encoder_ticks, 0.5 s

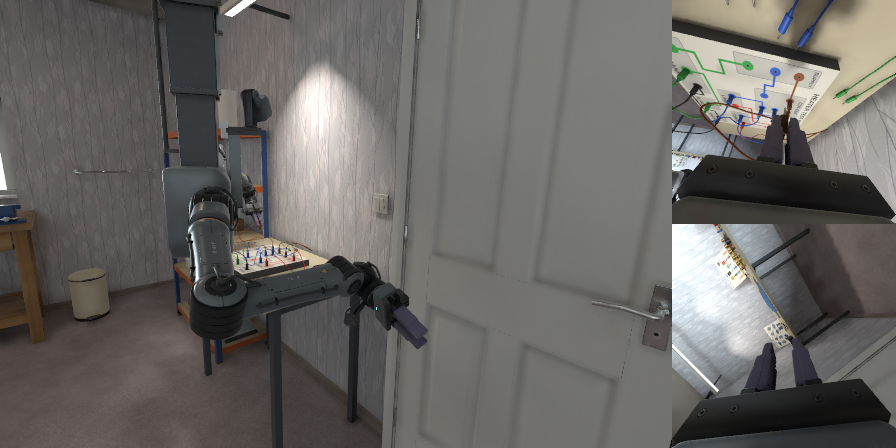R joints -4 71 -4 116 -23 -99 45, 451 -618 991, 28 -91 -29, 26 37 -89, 25. L joints 9 119 -67 76 -18 75 28, 222 707 966, 24 -53 -81, 90 43 0, 11. Torso joints 354. Base. Camera 99 -1174 1355, 28 94 -20, 96 -29 2
2003,2855,2006,3369,1787,918,2564,25,2154,3406,1282,2909,1841,2897,2371,11,354,0,0,2048

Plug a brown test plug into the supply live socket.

2000,2854,2009,3370,1787,918,2563,25,1784,3262,1540,2684,2061,3093,2397,0,354,0,0,2048
